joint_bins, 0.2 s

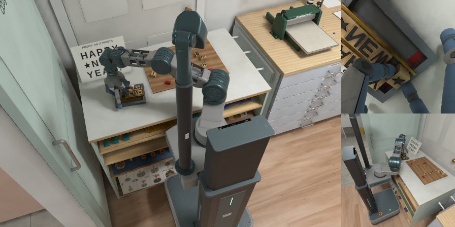R joints 29 -85 61 44 2 75 -29, 506 357 38, 0 -2 -100, 13 99 -1, 19, tips 0 -20 157, 97 0 156, 0 18 157, -97 0 156. Torso joints 584. Base. Camera -624 350 1206, 60 -15 -78, -30 -95 -5

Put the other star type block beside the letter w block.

79 169 120 145 183 139 82 37 128 122 130 128 128 128 128 136 130 128 128 128 128 128 128 128
